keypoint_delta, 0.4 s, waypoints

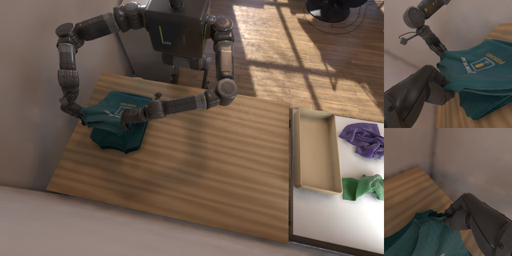R -558 857 447, 27 95 -16, -96 24 -16, 0, tips 16 40 125, 21 53 126, 1 51 126, -13 47 121, -28 49 109. L -312 864 407, -34 93 -13, 92 31 -23, 2, tips 16 -34 125, 21 -52 126, 1 -50 127, -12 -48 122, -27 -49 110. Base. Camera 1070, -1 92 40, 100 1 0

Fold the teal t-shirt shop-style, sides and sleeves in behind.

R494540472504501513504502514t504539479i497475488m503489494r500500500l500501500 L494537473498502513506504510t504459480i498524489m504512493r500501500l500500500 B500500500
